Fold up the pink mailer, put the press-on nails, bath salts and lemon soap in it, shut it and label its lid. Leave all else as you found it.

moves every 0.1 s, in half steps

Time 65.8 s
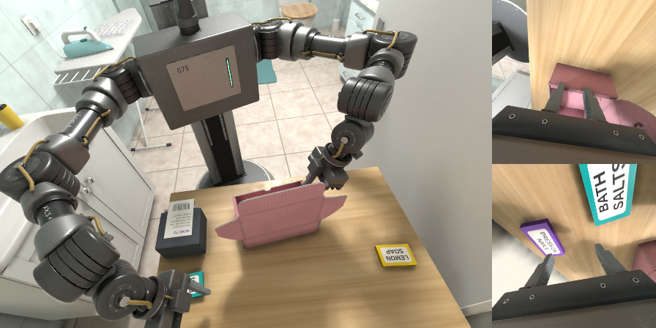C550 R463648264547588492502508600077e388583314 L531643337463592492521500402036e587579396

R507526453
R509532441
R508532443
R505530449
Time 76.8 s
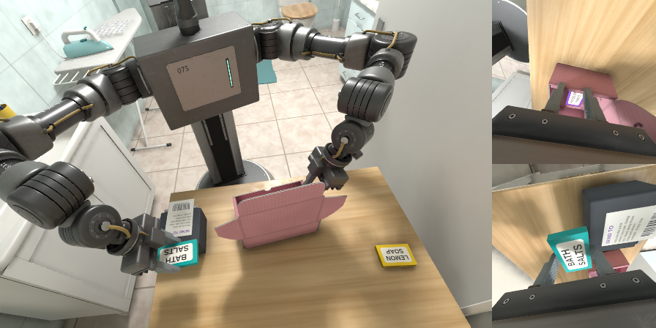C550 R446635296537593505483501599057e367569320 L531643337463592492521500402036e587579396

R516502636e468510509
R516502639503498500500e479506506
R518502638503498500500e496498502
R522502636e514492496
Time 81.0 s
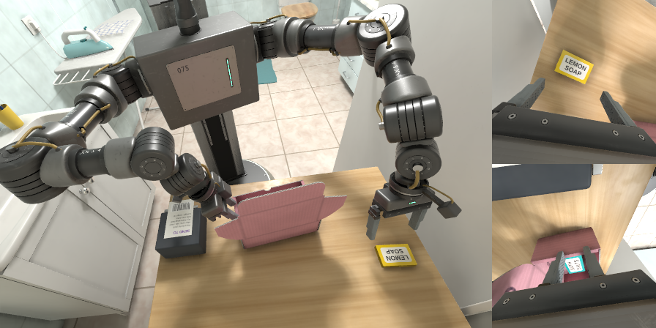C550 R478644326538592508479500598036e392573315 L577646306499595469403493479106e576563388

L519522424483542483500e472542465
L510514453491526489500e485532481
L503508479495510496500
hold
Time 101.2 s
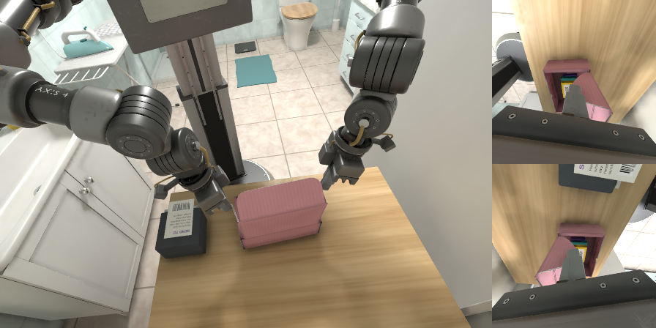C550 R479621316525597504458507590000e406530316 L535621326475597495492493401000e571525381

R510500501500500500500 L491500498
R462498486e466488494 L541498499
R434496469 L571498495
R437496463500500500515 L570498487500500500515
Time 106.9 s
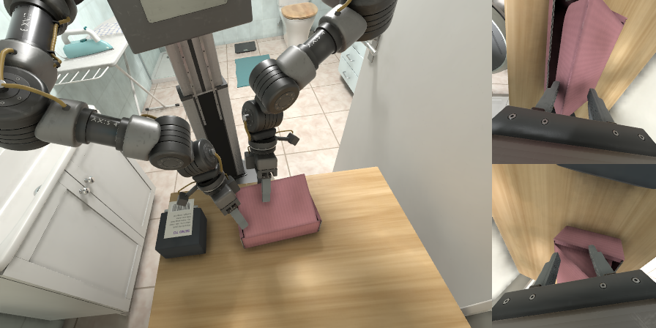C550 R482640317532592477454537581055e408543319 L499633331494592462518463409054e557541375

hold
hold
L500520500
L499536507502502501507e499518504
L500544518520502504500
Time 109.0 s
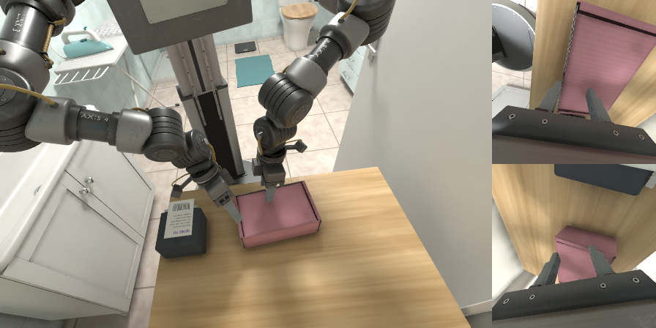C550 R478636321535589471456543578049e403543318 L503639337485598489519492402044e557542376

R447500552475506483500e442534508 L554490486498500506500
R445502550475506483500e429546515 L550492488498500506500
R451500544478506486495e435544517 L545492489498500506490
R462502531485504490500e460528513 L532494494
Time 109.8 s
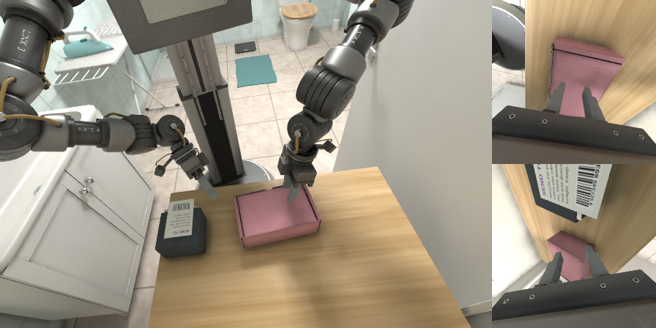C550 R464637335545574450468566568044e392551321 L517636333480597487519491402034e568539381

R488498514491502495500e513544519 L515498498
R482500514492502493500e501570533 L515498498
R482500511492502493500e497578540 L513496498499500502500
R485502511492502493500e486584552 L514496496
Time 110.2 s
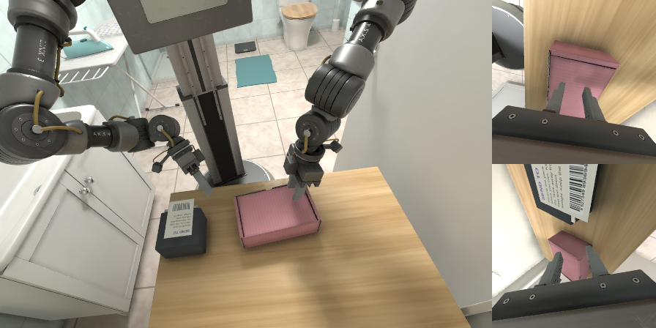C550 R460636338547570446471570566044e392562326 L520636333478597486519491402034e570538383

R488502516492502493500e451598568 L517498496
R484502512490504494496e412606588 L518498497499500502492
R470502511487506491500e380610619 L521496497
R452502509481506489500e381592627 L524494494499500504500
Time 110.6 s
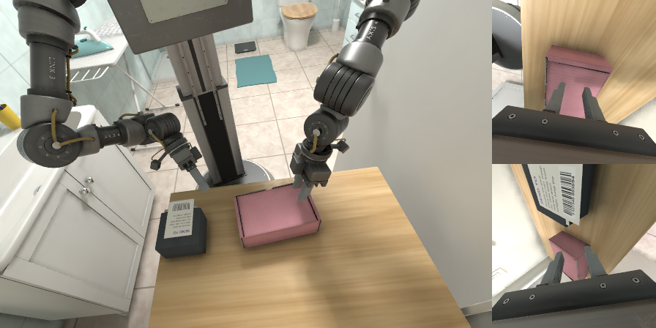C550 R457637341548565442475574562040e378581342 L524635332477596486519490402034e572538384

R444502512476506487500e399568616 L528494492499500504500
R447502515475506486496e421542596 L529494494
R438506510475506483500e419524589 L524496494497500503500
R422510501469508481500e409510588
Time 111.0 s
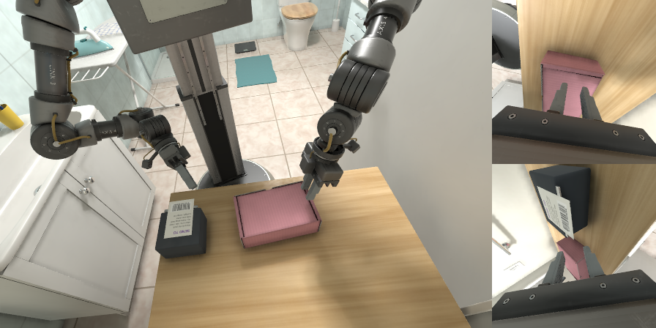C550 R446638344551551431484585551036e360591362 L529634330475596485519490402026e575537386

R413512493469508481500e413502581
R420512491472506481500e431496570
R447508491482504487500e458496545
R477504496491502495497
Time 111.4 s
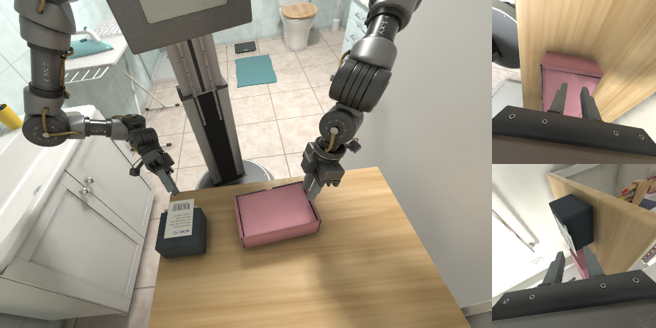C550 R431640343553532421496593535036e346591376 L529634330474595484519489402026e575537387

hold
hold
hold
hold
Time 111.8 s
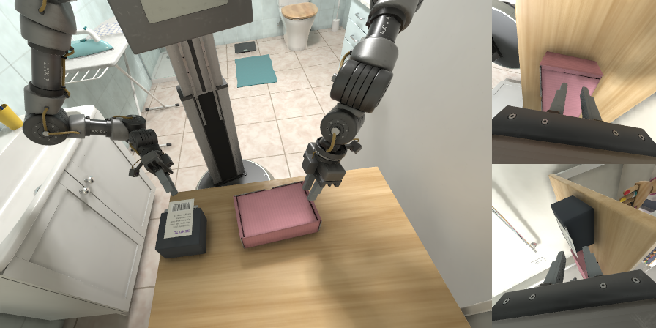C550 R430640342552530420497594534033e346591377 L529634330474595484519489402026e575537387

hold
hold
hold
hold
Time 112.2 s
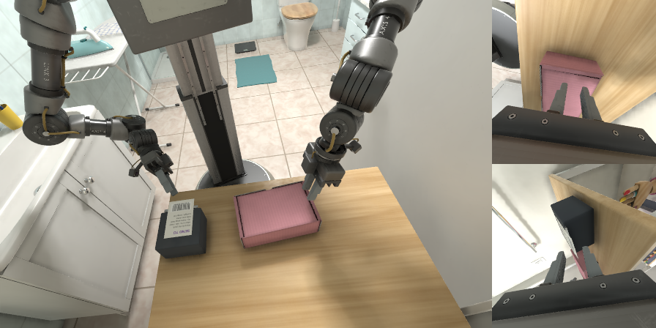C550 R430640342552530420497594534033e346591377 L529634330474595484519489402026e575537387

hold
L499500502
L499500504
L500500503
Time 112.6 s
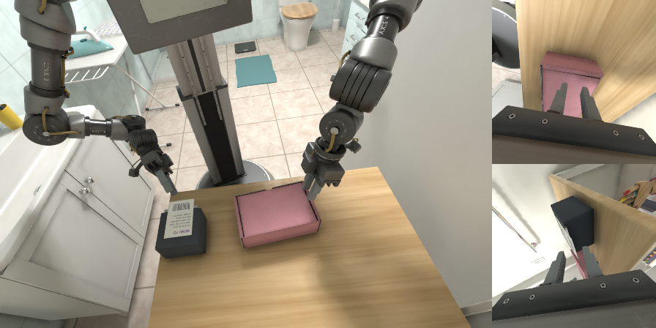C550 R430640342552530420497594534033e346591377 L529634331474595484519489402026e576537387

hold
hold
R510502482e501500498
R523504464e506504500
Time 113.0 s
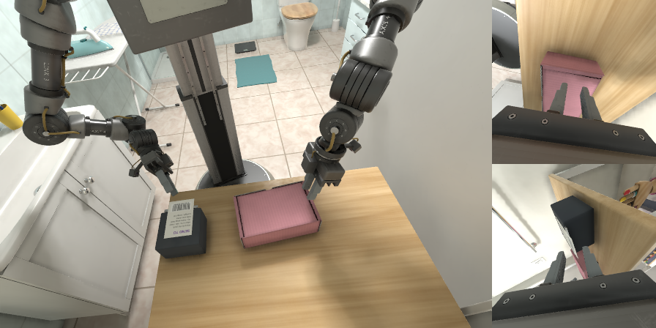C550 R430640342552530420497594534033e346591377 L529634331474595484519489402026e576537387

R530504454e508506499
R527504460e508506499
R517502475e506504500
hold
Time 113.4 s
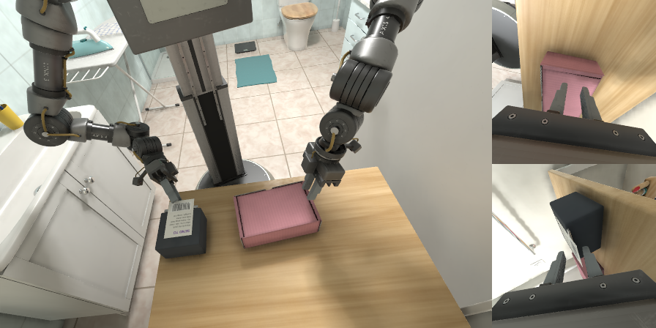C550 R436641333552530420497594533033e347592377 L529634331474595484519489402026e576537387

R500500500
R499500502500500500467
hold
L500500500
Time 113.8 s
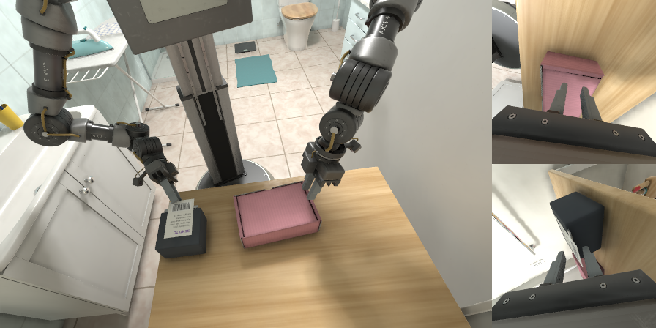C550 R436641333552530420497594534033e347592377 L529634331474595484519489402026e576537387

hold
hold
hold
hold
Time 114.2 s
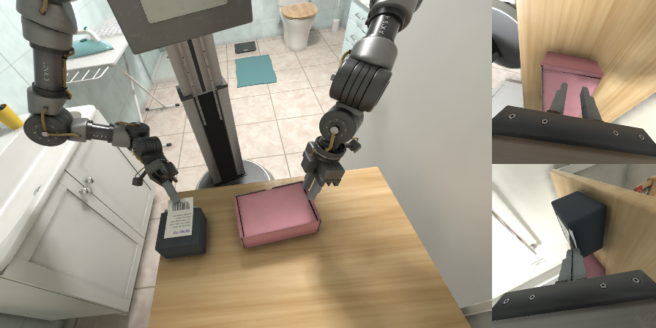C550 R436640333552529420497595533000e347592377 L529634331474595484519489403026e576537387

hold
R500492500
R500474500
R499456504
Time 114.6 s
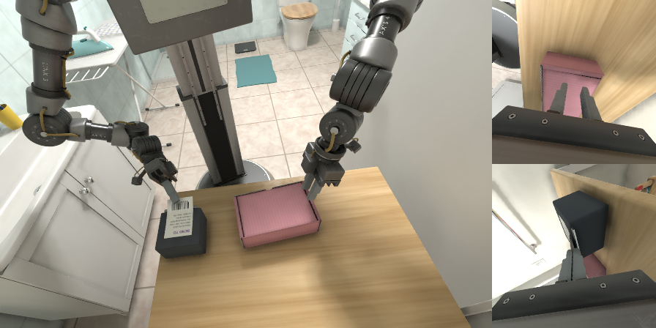C550 R436638333552530420497594533000e347591376 L529634331474595484519489402026e576537387

R499446513e479488508
R506432521502496501500e474488514
R514422523502488501500
R546436511505470504500
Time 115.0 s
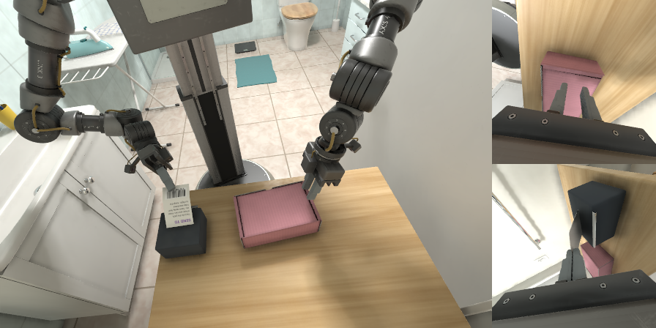C550 R436627336553531421496594534000e342589378 L529634331474595484519489402026e576537387

R575460496508450509500
R598478485509436514500
R605490480512428516500
R608498480514426518500
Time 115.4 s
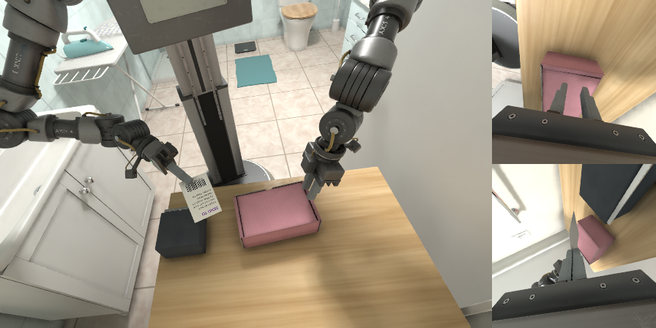C550 R452619335574539445478591534000e341575357 L529634331475595484519489402026e576537387

R605500477513424519500
R605500477513424519500e597414375
R606500476514424520500
R608498477516424522500
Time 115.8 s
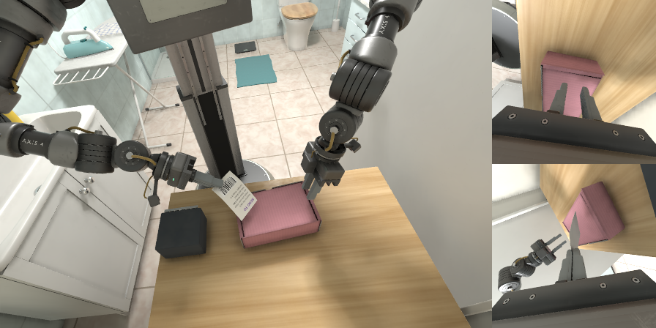C550 R476619331586552497450584520000e358559332 L529634331475595484519489403026e576537387

R605498477514426520500
R602496478513430519500
R597496481511436518500
R584494486510444516500
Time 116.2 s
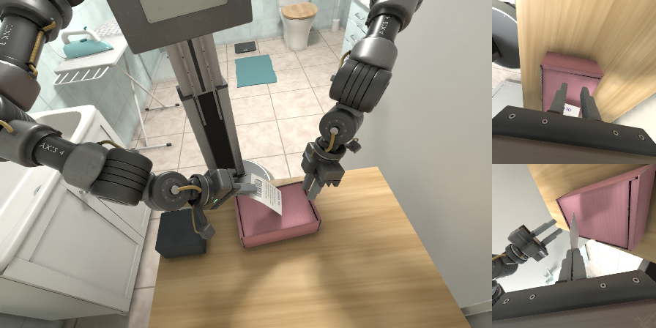C550 R497619326569560541435576499000e395548320 L529634331475595484519489402026e576537387

R567494487508454512500
R543494490505470507500
hold
hold
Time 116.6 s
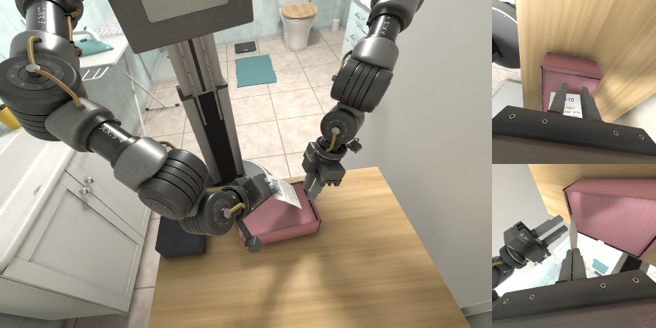C550 R507617324554562558432572486000e422542322 L530634331474595484519489402026e576537387

hold
hold
hold
hold
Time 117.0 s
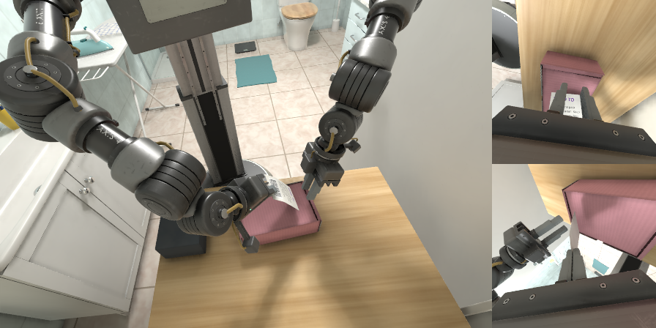C550 R506618324554561557432572486000e422542322 L529634331474595484519489402026e576537387

R504500501
hold
hold
hold
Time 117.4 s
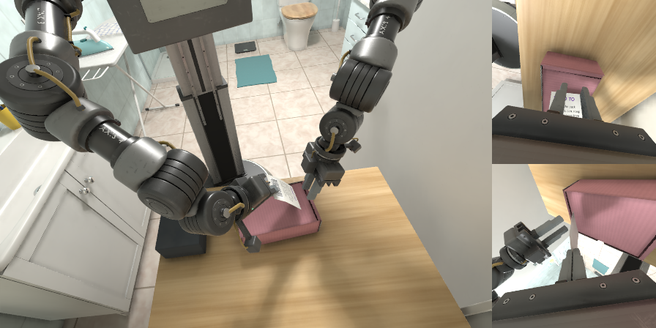C550 R507618324554562557432572486000e422542322 L529634331474595484519489402026e576537387

hold
R499516502500502500500
R496534502
R489544501500502500500
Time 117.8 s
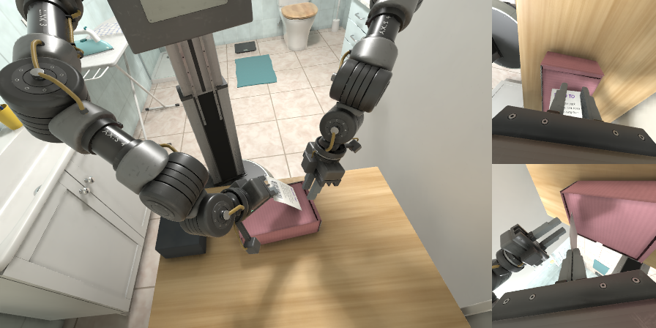C550 R506621324555562557432572487000e422544323 L529634331474595484519489402026e576537387

R480540498 L496500499501500498500
R473542495 L477508496507500492500
R471540493 L454516492512500486500
R473542495 L434524487514500481500
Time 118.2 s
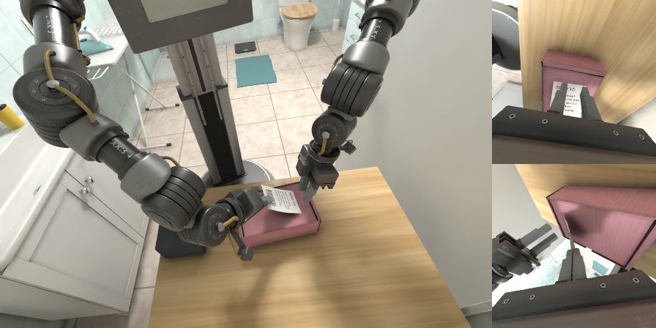C550 R502629324555562556432572487000e422549324 L525635330478597488519492402026e570537382

R474544496 L432530486514500481500
R481544497 L450534491509500487500
R489540498 L476534497505500494500
R497526500 L497530500
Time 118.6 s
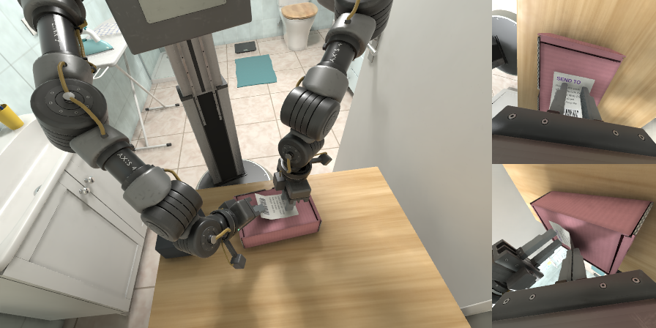C550 R498637323555561556432573487000e423554327 L515641328488599495518497402026e554541374

R500510503499500502514 L502524501
L500516500
hold
hold
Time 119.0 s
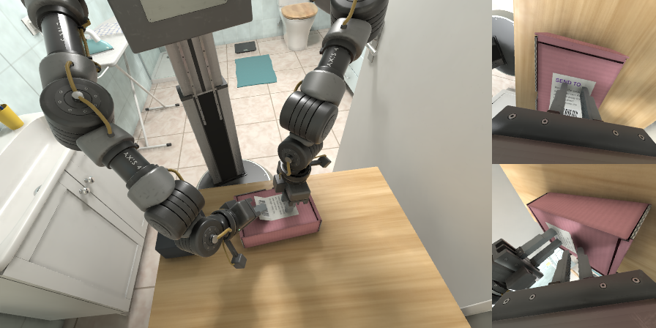C550 R498639323555562556432572487014e424555328 L515643328488599495518497402026e553542374

hold
R503500497
hold
hold
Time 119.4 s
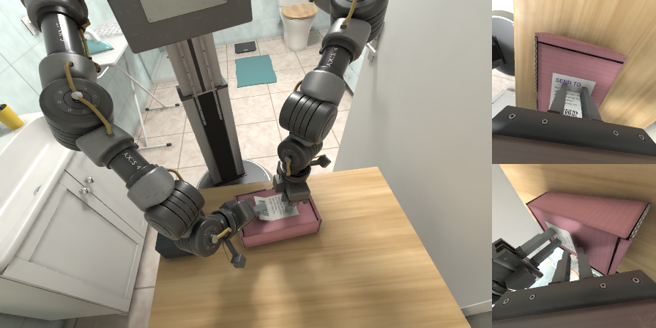C550 R497639323555562556432572487014e423555328 L515643328488599495518497402026e553542374

hold
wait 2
R500502494
hold
R500502494
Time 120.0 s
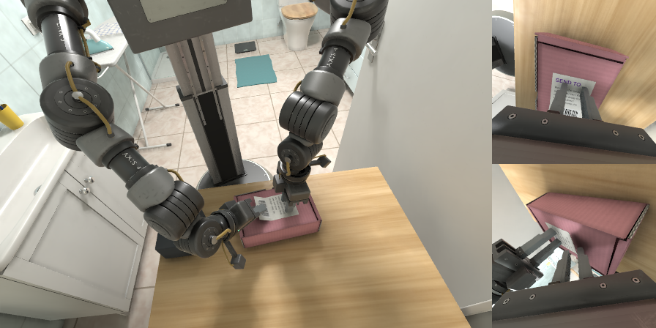C550 R497639323555562556432572487014e424555328 L515643328488599495518497402026e552542374

hold
hold
hold
R483498480
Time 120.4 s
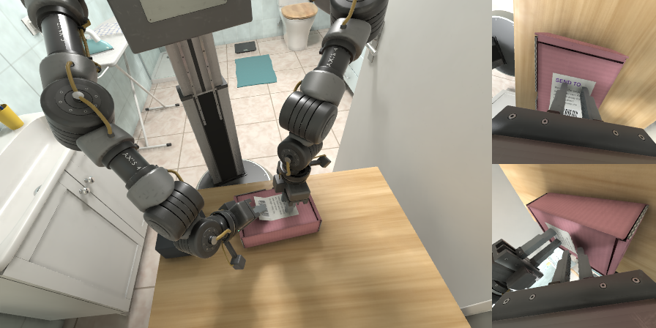C550 R497639323555562556432572487014e424555328 L515643328488599495518497402026e552542374

R466490460500500500521
R451470444
R451452447503500500536 L499512502
R456446451 L497500500
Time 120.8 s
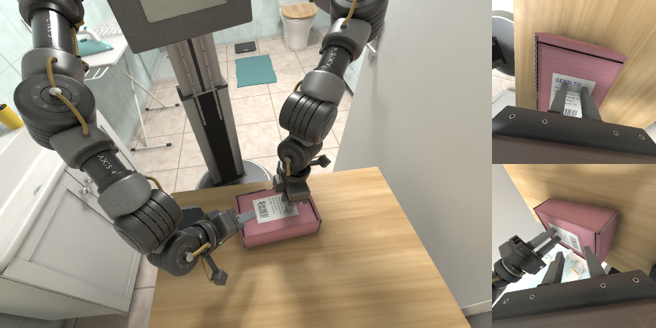C550 R488632313555562556432572487045e419551324 L515643328489599495518497402026e553542374

R465454461 L489486498
R482472479500500500500 L464482492
R492488493 L444486491
L447502494
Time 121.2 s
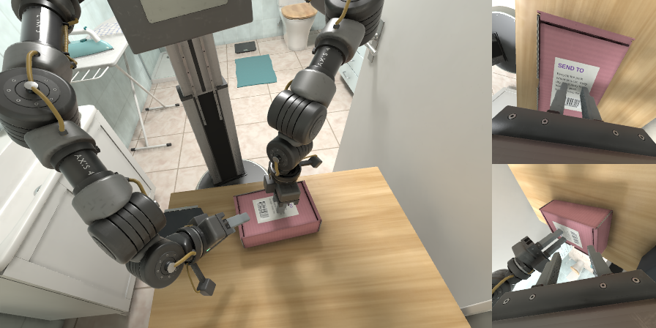C550 R484627309555562556432572488050e415546321 L509641327488599495518498402026e549542372

L467514495
L487520497
L498520499
L500516500
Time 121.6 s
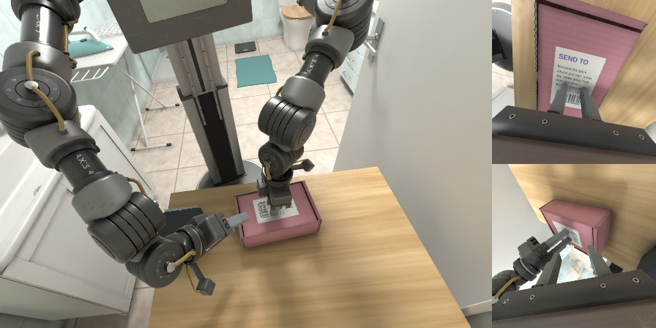C550 R484627309555562556432572487050e415546322 L504643326488599495518497402026e545544371

L499514502e494502498
L497500500
L490488499
L466484494
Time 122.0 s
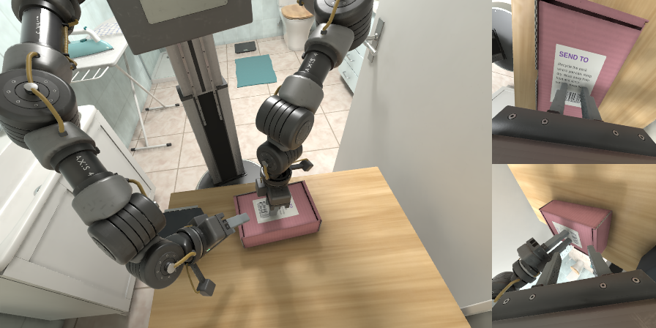C550 R484627309555561556432572488050e415546321 L504643326488599495519498402026e544542371

L444486491
L447500494
L466512497
L489522498
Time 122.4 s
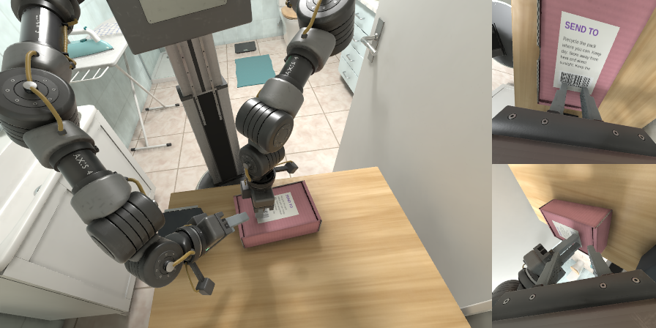C550 R484627309555561556432572487050e415546321 L494642324488599496518498402026e537543369

L498522499
L501516498
hold
hold
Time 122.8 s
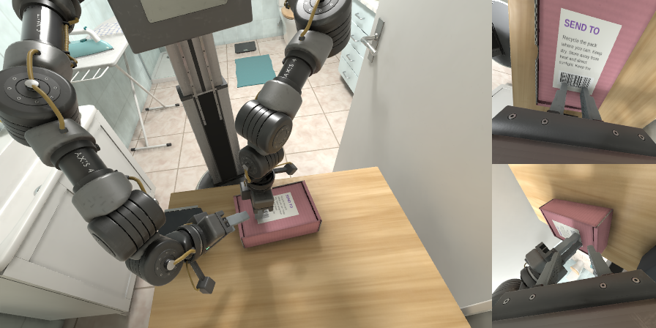C550 R484627309555562556432572487050e415546321 L494643324488599495518497402026e535544369

hold
hold
hold
L504486501
L514456502499500502509
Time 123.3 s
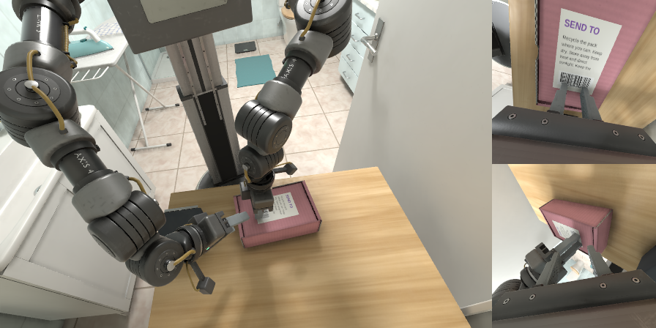C550 R484627309555562556432572487050e415546321 L494643325488599495518498402026e536544369

L550432507493500505500
L590428518491502508517e627446534
L621432526486502509500e648448555
L628436527485502511505e647456572
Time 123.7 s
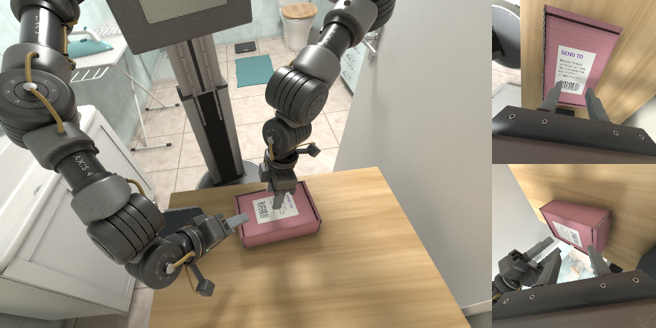C550 R484627309555561556432572488050e415546321 L509629327484598489518492402045e558534374

L609450521488500511500e620466573
L583460514491500508500
L542478507
L516490503
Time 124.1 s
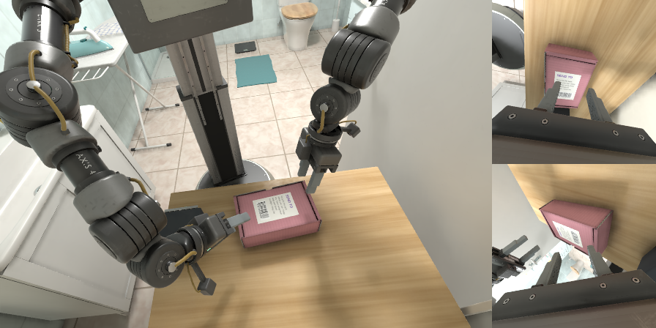C550 R484627309555562556432572488050e416546322 L527621330479596482518486403050e577529386

hold
hold
L500502500
hold
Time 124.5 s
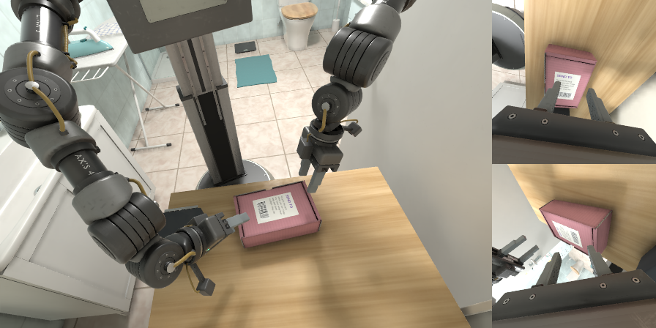C550 R484627309555561556432572488050e415546322 L527621330479596482518486403050e577528386

hold
L500502500
hold
hold
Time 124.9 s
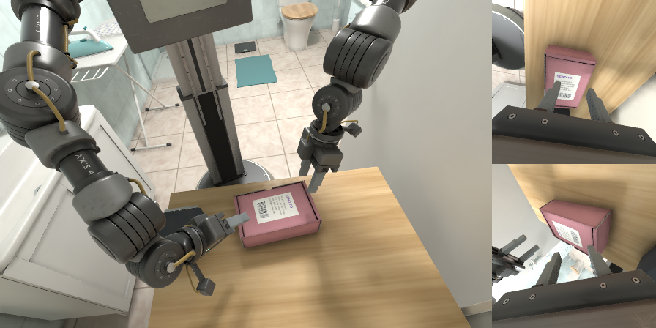C550 R484627309555561556432572488050e415546322 L527621330479596482518486403050e577529386

hold
hold
hold
hold
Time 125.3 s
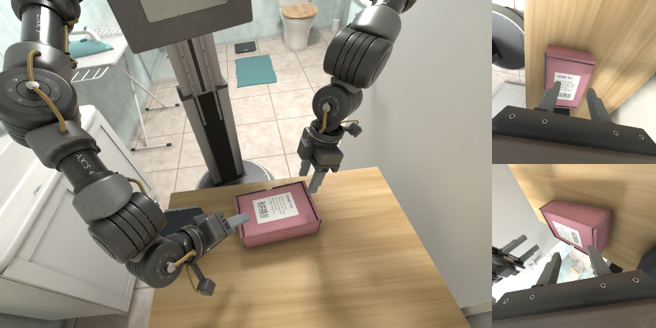C550 R484627309555561556432572488050e415546322 L527621330479596482518486403050e577529386

hold
hold
hold
hold
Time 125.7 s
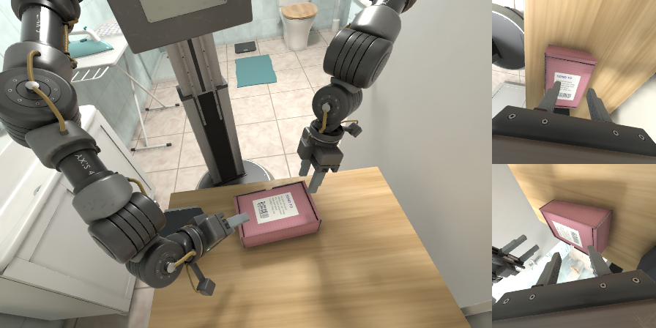C550 R484627309555561556432572488050e415546322 L527621330479596482518486403050e577529386

done
